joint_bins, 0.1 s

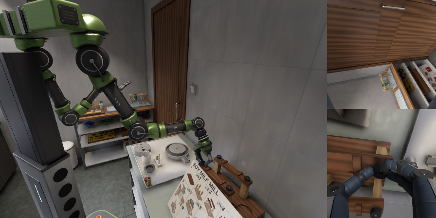R joints 47 19 73 -37 -77 -109, 391 -651 175, 1 1 -100, 42 91 1, 19, tips 0 -22 144, 12 14 145, -12 16 145. L joints -18 6 127 -2 -101 -2, 598 58 461, 90 -28 -33, -30 14 -94, 126, tips 0 103 127, 12 -102 129, -12 -102 129. Torso joints 828. Base. Camera -381 -786 805, 83 43 -36, 46 -89 -1

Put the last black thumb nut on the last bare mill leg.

128 136 116 129 109 158 8 128 129 127 128 127 128 128 127 128 128 128 128 128 128 128 255 128 128 128 128 128 128 128 128 128 128 128 128 128
